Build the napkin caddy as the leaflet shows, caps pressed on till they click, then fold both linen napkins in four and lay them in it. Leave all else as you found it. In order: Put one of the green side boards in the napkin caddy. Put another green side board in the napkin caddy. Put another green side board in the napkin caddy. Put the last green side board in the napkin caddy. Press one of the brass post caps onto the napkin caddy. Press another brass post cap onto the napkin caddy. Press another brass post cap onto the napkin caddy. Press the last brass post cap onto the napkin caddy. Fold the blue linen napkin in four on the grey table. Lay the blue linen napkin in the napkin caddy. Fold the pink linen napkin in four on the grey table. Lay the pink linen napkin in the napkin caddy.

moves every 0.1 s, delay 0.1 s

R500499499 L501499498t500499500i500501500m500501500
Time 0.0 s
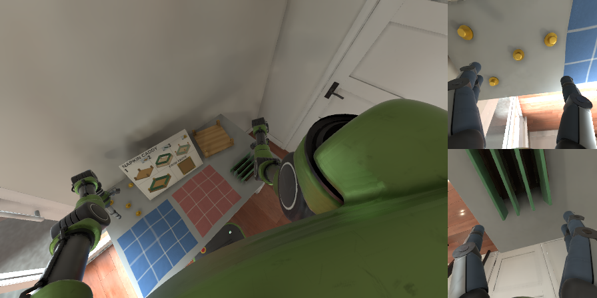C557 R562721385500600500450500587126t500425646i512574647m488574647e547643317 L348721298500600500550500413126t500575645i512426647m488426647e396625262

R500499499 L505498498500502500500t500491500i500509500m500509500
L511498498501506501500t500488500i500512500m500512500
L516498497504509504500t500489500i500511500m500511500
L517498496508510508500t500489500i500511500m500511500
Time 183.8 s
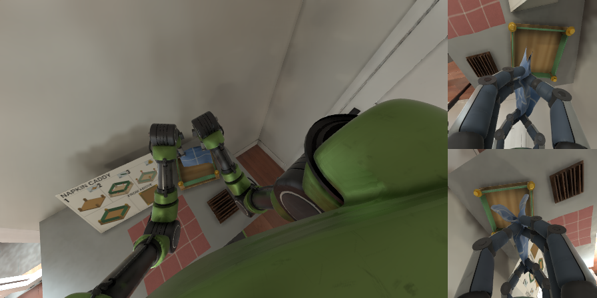C557 R477653352496600497530498405000t500490645i512504646m488503647e528653288 L450653344506600500470502596000t500510645i512496646m488497647e449647256

hold
hold
hold
R499502498 L499502498
R498507498 L497507498
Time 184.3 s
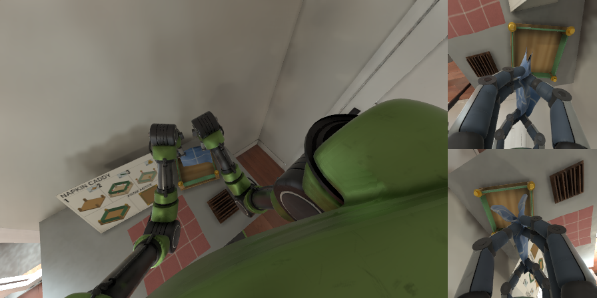C557 R477653352496600497530498405000t500490645i512504646m488503647e528653288 L450653343506600500470502596000t500510645i512496646m488497647e449647256

R495515498500499500500 L495515497500499500500
R492521497 L492521496500498500500
R491523497500498500500 L492523495
R492521496 L492522495500498500500
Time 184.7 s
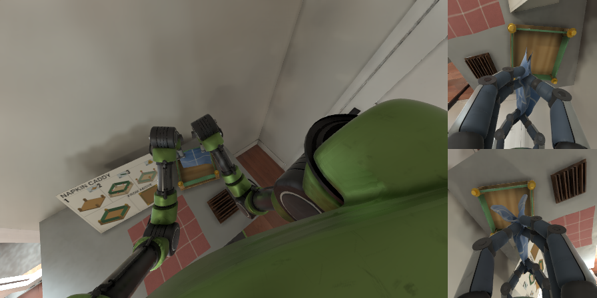C557 R476657352496600496531498405000t500490645i512504646m488503647e529654286 L449657343506600500470502595000t500510645i512496646m488497647e449648254

R494516497501499501500 L494517496
R496511498 L496511497
L498505498
hold
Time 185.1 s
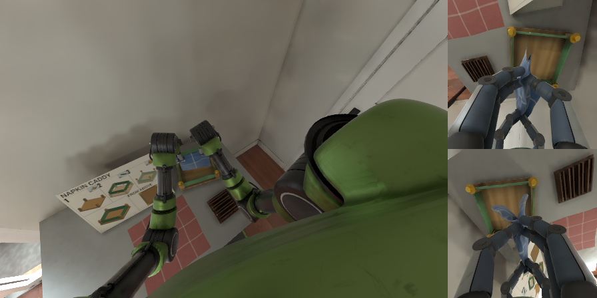C557 R474663352496600497532498405000t500490645i512504646m488503647e531654283 L446663342506600500468502595000t500510645i512496646m488497647e448649250

hold
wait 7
R500500498 L500500499
R500504498 L500504498
R501511497 L500511497500499501500
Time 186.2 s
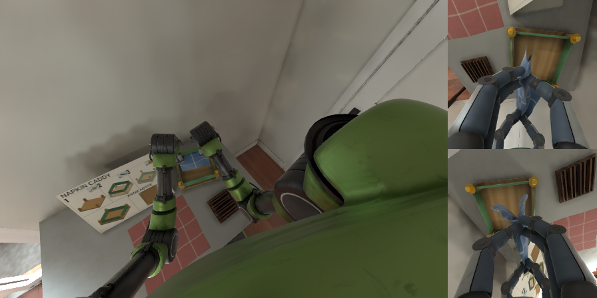C557 R473664351496600497532498405000t500490645i512504646m488503647e531654283 L446664342506600500468502595000t500510645i512496646m488497647e448649250

R502522495 L501522495
R503532493500499500500 L502532494
R504539490 L503539490
R504541488 L504541488
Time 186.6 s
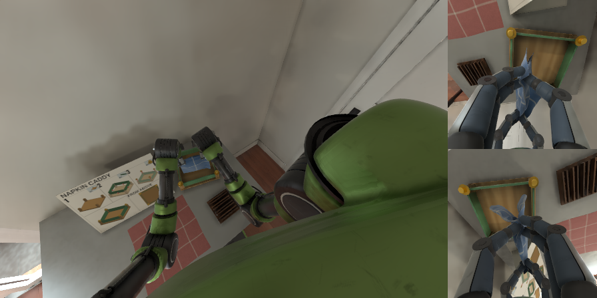C557 R474672350496600497533498406000t500490645i512504646m488503647e534655280 L446672341505600500467502594000t500510645i512496646m488497647e448651246

R504542488 L504542488
R503540492500500500500 L502540492
R499538503 L498538503
R495534514 L495535514
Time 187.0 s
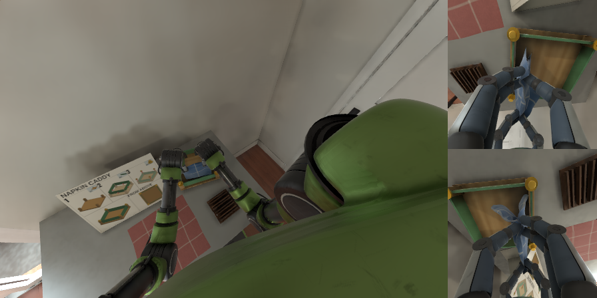C557 R475686347496600496533498406000t500490645i512504646m488503647e540656274 L447686338505600499467502594000t500510645i512496646m488497647e448653239

R492532524 L491532524
R490531530 L490531529
R489530532 L489530531
R489530531 L489529531
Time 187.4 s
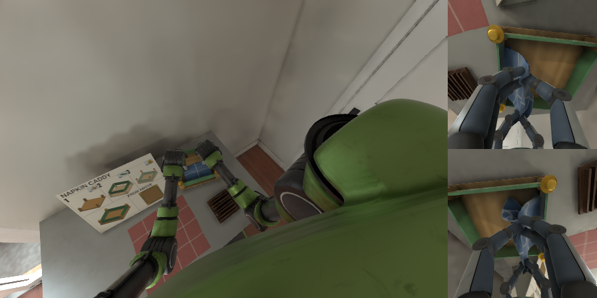C557 R472698355496600496533498406000t500490645i512504646m488503647e538656276 L445698346505600499467502594000t500510645i512496646m488497647e448652243

R490529531 L489529531
R490529531 L489529531
R489529532 L489529531
R489529531 L489528531
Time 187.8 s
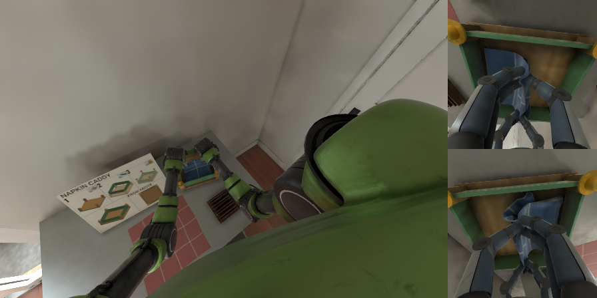C557 R468708366496600496533498406000t500490645i512504646m488503647e532654284 L441708357505600499467503594000t500510645i512496646m488497647e447648253

R490526528 L490525528
R492521523 L492521523
R495514516 L494515515
R497509509 L496509509
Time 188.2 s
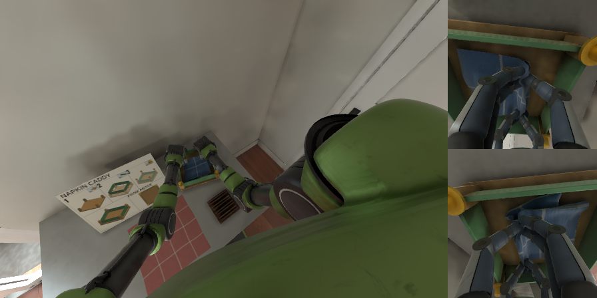C557 R465717375496600496533498406000t500490645i512504646m488503647e526652292 L438717366505600499467503594000t500510645i512496646m488497647e445642264

R498504504 L498504504
hold
hold
hold
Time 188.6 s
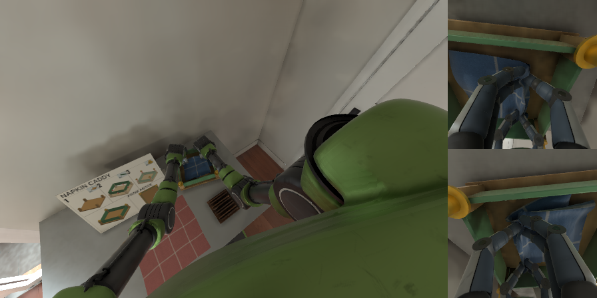C557 R464719378496600496533498406000t500490645i512504646m488503647e525651294 L437719368505600500467502594000t500510645i512496646m488497647e445639268

hold
R501495497 L501495496
R502490494 L502489494
R504480489 L503480489
R505472484 L505471485
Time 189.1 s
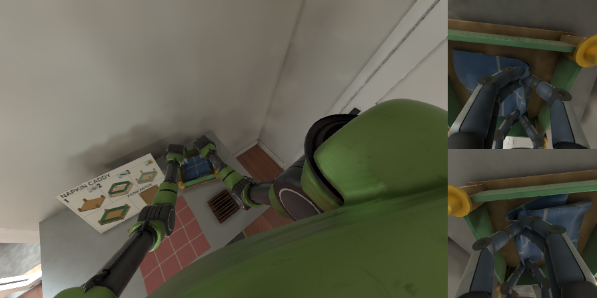C557 R465717377496600497533498406000t500490645i512504646m488503647e525651293 L437717367505600500467502594000t500510645i512496646m488497647e445640267

R506465481 L506465480
R507461479 L507462479
R508461478 L507461478
R508461477 L507461477
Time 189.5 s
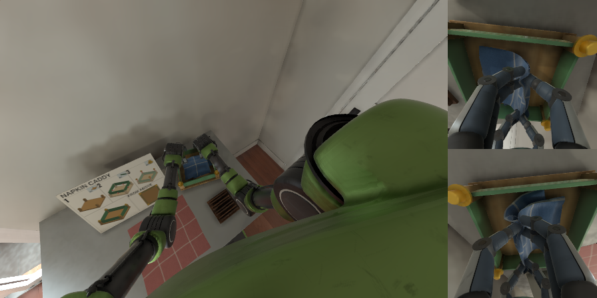C557 R467705371496600497533499406000t500490645i512504646m488503647e528653289 L439705362505600500467501594000t500510645i512496646m488497647e446645259

R508462476 L508462476
R508463475 L508463475
R509464474 L509464474
R509465474 L508465474
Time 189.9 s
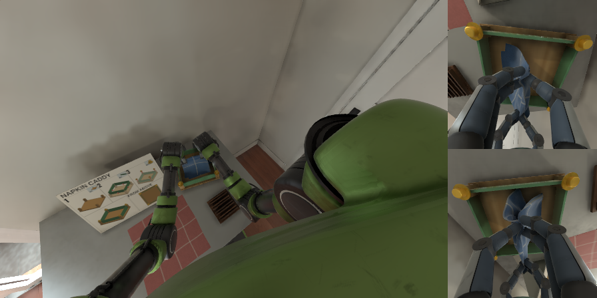C557 R469693363496600497533499406000t500490645i512504646m488503647e532654284 L442693354505600500467501594000t500510645i512496646m488497647e447648252

R508468477 L508469477
R506474481 L506474481
R505481487 L504481486
R503488491 L503487491
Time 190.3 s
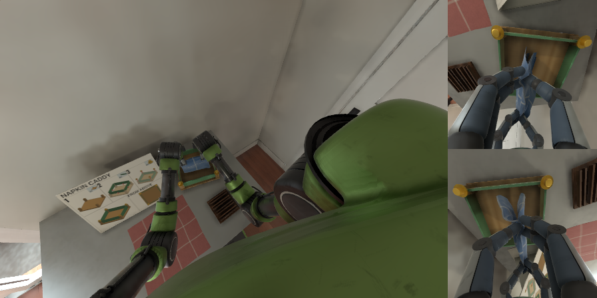C557 R472682356496600497533499406000t500490645i512504646m488503647e534655280 L444683347505600500467501594000t500510645i512496646m488497647e447650247

R502493495 L502493495
R501497497 L501497497
hold
hold
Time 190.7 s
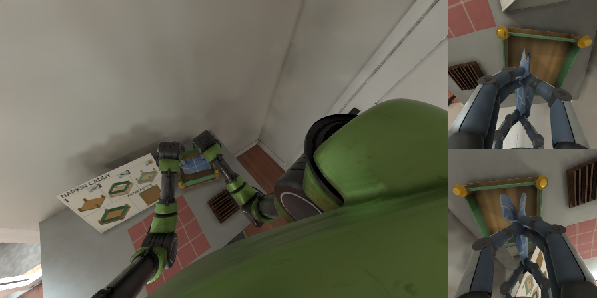C557 R473680354496600497533498406000t500490645i512504646m488503647e535655279 L445680345505600500467502594000t500510645i512496646m488497647e448651246

hold
hold
hold
hold
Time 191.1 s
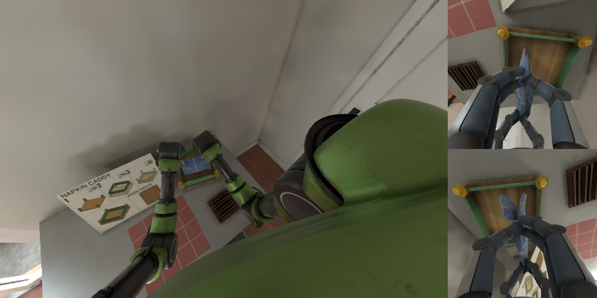C557 R473680354496600497533498406000t500490645i512504646m488503647e535655279 L445680345505600500467502594000t500510645i512496646m488497647e448651246

hold
hold
hold
hold
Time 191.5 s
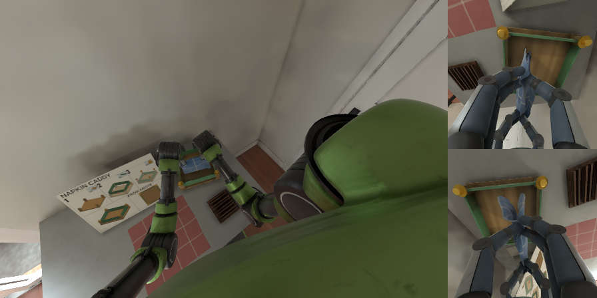C557 R473680354496600496533498406000t500490645i512504646m488503647e535655279 L445680345505600500467502594000t500510645i512496646m488497647e448651246

hold
hold
hold
hold
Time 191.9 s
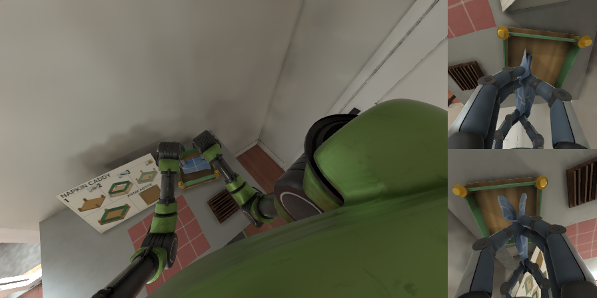C557 R473680354496600497533498406000t500490645i512504646m488503647e535655279 L445680345505600500467502594000t500510645i512496646m488497647e448651246

hold
hold
hold
hold
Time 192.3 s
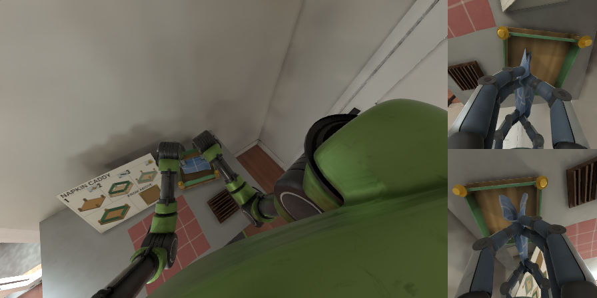C557 R473680354496600497533498406000t500490645i512504646m488503647e535655279 L445680345505600500467502594000t500510645i512496646m488497647e448651246

hold
hold
hold
hold
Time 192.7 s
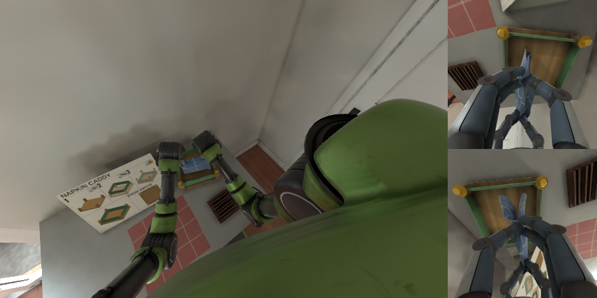C557 R473680354496600497533498406000t500490645i512504646m488503647e535655279 L445680345505600500467502594000t500510645i512496646m488497647e448651246

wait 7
R498501504 L498501504
R496504510 L496504510
R493509520 L493509520
R490512529 L490513528
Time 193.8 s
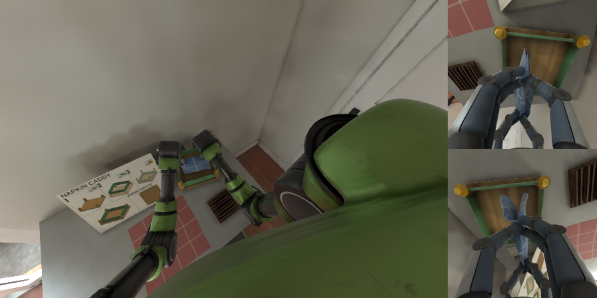C557 R472681357496600496533498406000t500490645i512504646m488503647e534655281 L444681347505600500467502594000t500510645i512496646m488497647e447650247

R488513536 L487513535
R486511539500500500500 L486511539
R486508540 L485508540
R486506540 L486506540
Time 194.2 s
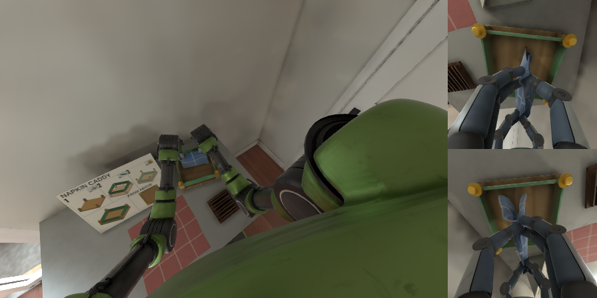C557 R468686368496600496533497406000t500490645i512504646m488503647e529653288 L440686359505600499467503594000t500510645i512496646m488497647e446646256

R486504540 L486504539
R487504538 L487504537
R490507530 L490507529
R494512517 L494511518
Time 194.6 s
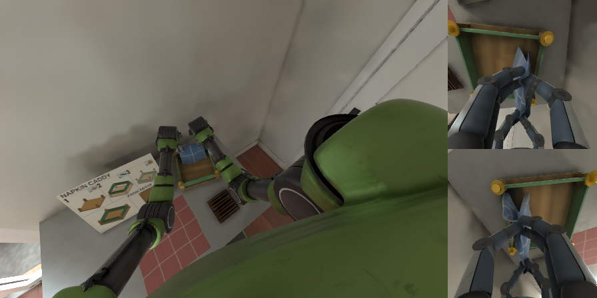C557 R463688382496600496533497406000t500490645i512504646m488503647e522649298 L435688372505600499467503594000t500510645i512496646m488497647e444639269

R500518500 L499518500
R505522484 L505522485
R509525472 L509526472
R511526466 L511526467
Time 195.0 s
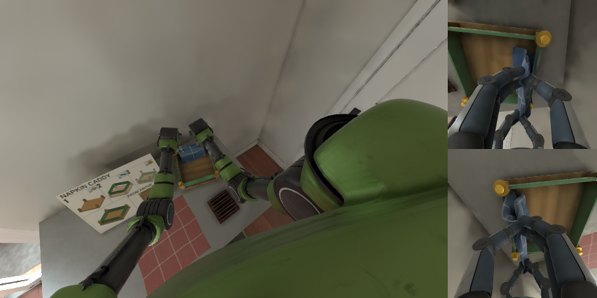C557 R463694382496600496533497406000t500490645i512504646m488503647e522648299 L435694373505600499467502594000t500510645i512496646m488497647e444637270

R512527465 L511526464
R512527465 L511527465
R512527466 L511527465
R512527465 L511527465
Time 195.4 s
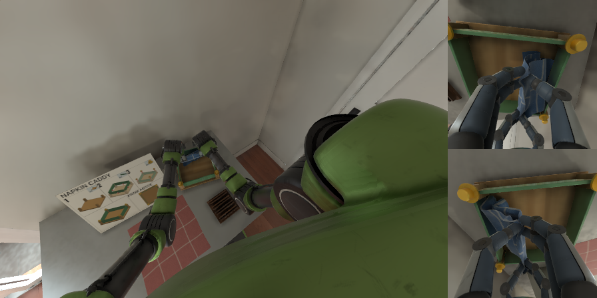C557 R467703371496600496533498406000t500490645i512504646m488503647e528653290 L439703362505600500467502594000t500510645i512496646m488497647e446645260

R512527465 L512527465
R512526465 L512526465
R511524468 L511524468
R509521472 L509521472
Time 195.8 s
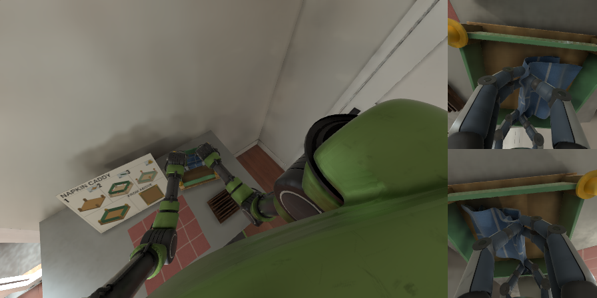C557 R471713360496600496533498406000t500490645i512504646m488503647e534655280 L443713350505600500467502594000t500510645i512496646m488497647e447650249

R507515480 L506516480
R505510487 L504511486
R502505493
L501502496
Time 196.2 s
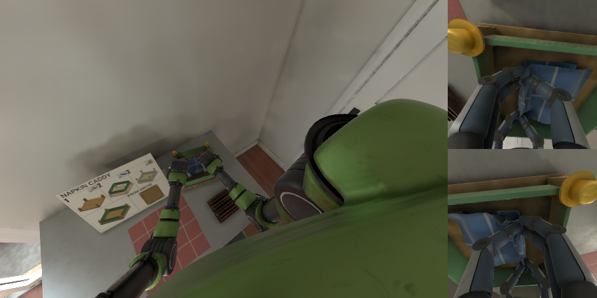C557 R473718354496600496533498406000t500490645i512504646m488503647e539656275 L445718344505600500467502594000t500510645i512496646m488497647e448652242

hold
hold
hold
R499495502 L499495502
R498490505 L498490505
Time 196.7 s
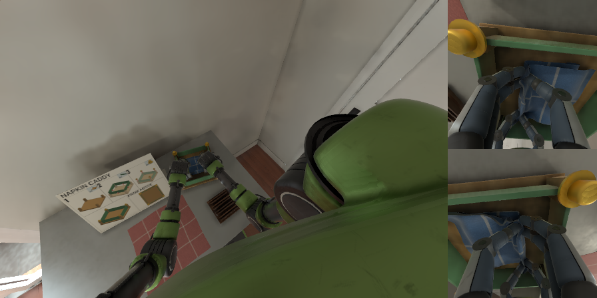C557 R473718353496600496533498406000t500490645i512504646m488503647e539656274 L445719343505600500467502594000t500510645i512496646m488497647e448652241

R496481511 L496481511
R495474516 L494474516
R493468521 L493468521
R492464523 L492464523
